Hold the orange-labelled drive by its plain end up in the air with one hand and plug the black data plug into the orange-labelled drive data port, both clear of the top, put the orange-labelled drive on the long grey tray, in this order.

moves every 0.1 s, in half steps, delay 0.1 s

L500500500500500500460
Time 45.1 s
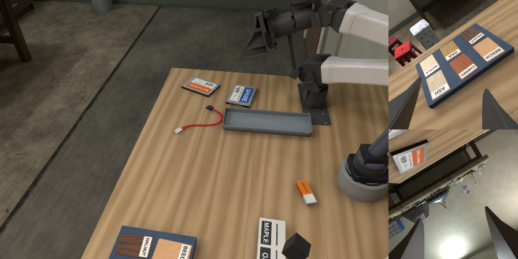C541 R526618456408538504480459411075 L505621297419544538558553562075

L500500507497502501460
R499500502 L502502515493508500460
R498500503501502498500 L503502533487516499482
R497500505502502497500 L504502550479526499500
R494500510502504494500 L504500571468538501500
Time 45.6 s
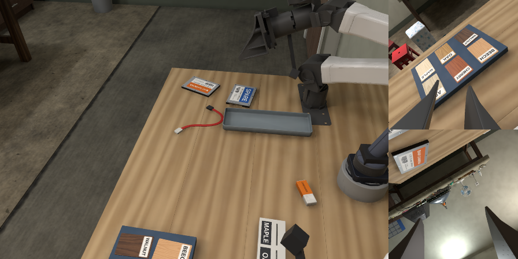C541 R526618457408539504479460411075 L505621302421546541562556555035

R491500513503504492500 L508502595457548504500
R492500516504504490500 L508502617449558505500
R490498520505506489500 L511506631444566507500
R488498523505506489500 L511506640440572512500
R487500525506508487500 L511506642442576517500
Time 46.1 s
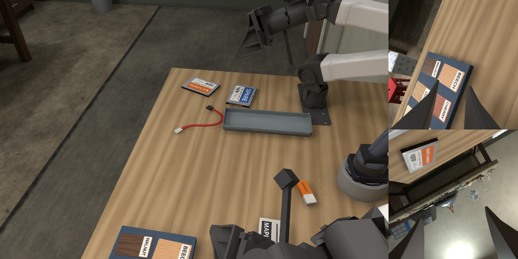C541 R525618460412546508473464411075 L506622327439561552571571500035

R486500526507508485500 L511504642444576521500
R483498527507508485500 L508500640446578525500
R482498529508508484500 L508500640447578528500
R482498531508508484500 L510504637447580530500
R482498531508510484500 L514504635450580534500
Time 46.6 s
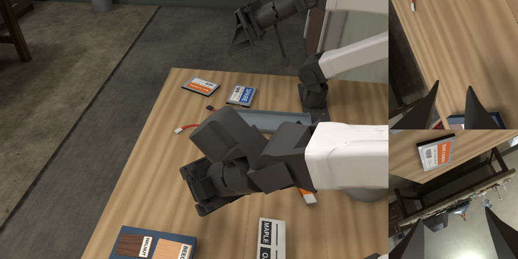C541 R521619466419557516463472411075 L507621361458574553534567434035

R483498530507510485500 L518504632452580538500
R483500527508508484500 L515504633457580541500
R484502528506508483500 L510506637459580545500
R484500528506508483500 L507508637462578545500
R484500528506510483500 L505508636468574543500
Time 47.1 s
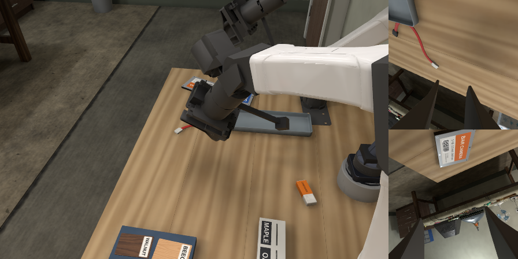C541 R518618473429566524454482413075 L509622394464579550464538415035

R484498528508508484500 L505512629472566539500
R486498526507508485500 L505518622477556535500
R487500525505508484500 L504526612483542527500
R489500521504508486500 L503534606487530520500
R492500521505506489500 L503538592492520512500
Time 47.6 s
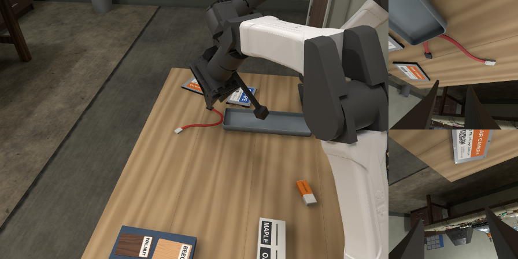C541 R514618479440573532446493416075 L510625423465578552422507438035

R493500519504506490500 L502540579496510507500
R493500515503504492500 L502536563
R494500513503504492500 L501532550
L502526537
R497500505 L501518524
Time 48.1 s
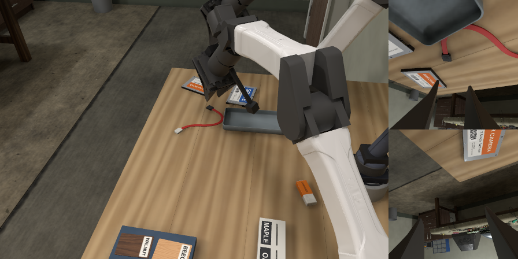C541 R513618482446576536443499418075 L510633440465577553418502443035

R499500502501500498500 L500512514
hold
hold
hold
L499508502500498500500
L498514506501494498500
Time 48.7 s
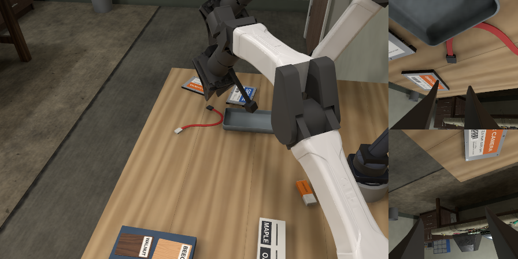C541 R513618483447576537443500418075 L510634443465577553418502443035

L497524512502490497500
L495532518505486496500
L495538518505486496500
L495534516505488496500
L497526512
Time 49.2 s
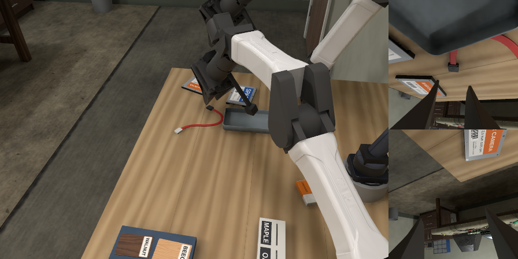C541 R513618483447576537443500418075 L510640446463577552423505437035

L500518507
hold
L499504502500498500500
hold
hold
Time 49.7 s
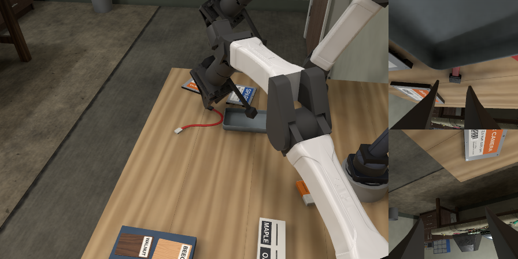C541 R513618483447576537443500418075 L509644447462576552425507435035

L501502498
L503504495
L506506494501500498500
L505504496503500499500
L503504499
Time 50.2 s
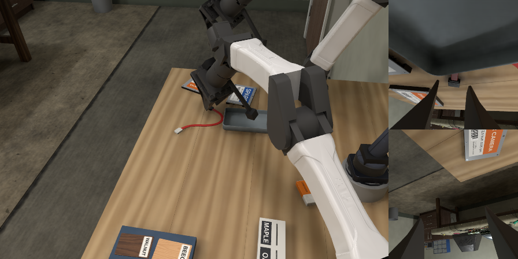C541 R513618483447576537443500418075 L510645447462577552425507434035

L499506502
L501504503
hold
hold
L500500500500500500465
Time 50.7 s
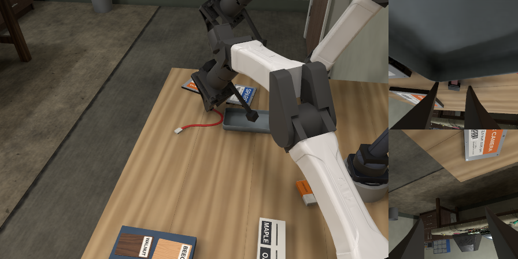C541 R513618483447576537443500418075 L510646447462576553425508434035

hold
hold
hold
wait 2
L504492498
L505482492
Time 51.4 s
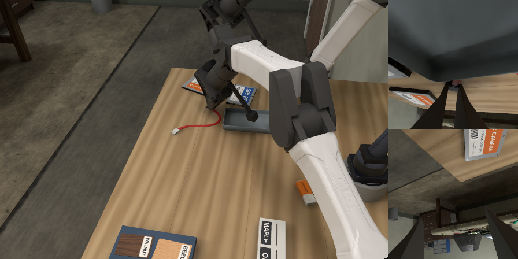C541 R513618483447576537443500418075 L510646446462576552425508434013

L507466485
L510448478
L510432466498502499500
L509422453496508500500
R500502500 L510426440491520499500
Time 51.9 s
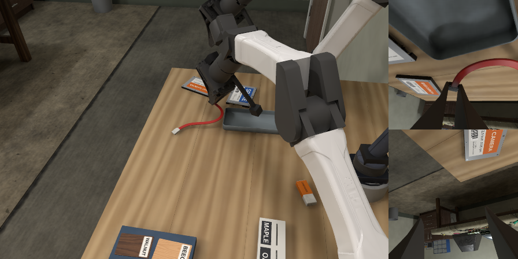C541 R512618483447576537443500418075 L511637442462576552425508435013

R500506496 L507436426487532499500
R500514488 L502450411481546497500
R497524479 L499460402479556496500
R494538468 L497468394482564495500
R494548461 L496472388487566494500
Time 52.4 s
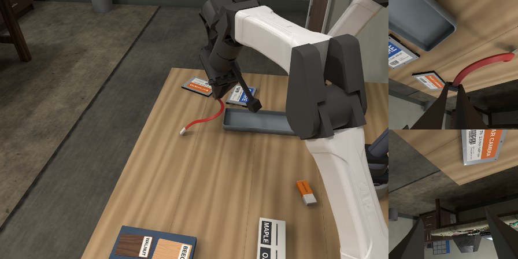C541 R512621481447577537443500418075 L512623424479583551409502458013

R495556456 L494472387495566492500
R495556456500502500500 L494472387503566492500
R496552462 L494472390512564493500
R495544471 L495472392517558492500
R497534482 L495476407519550493500
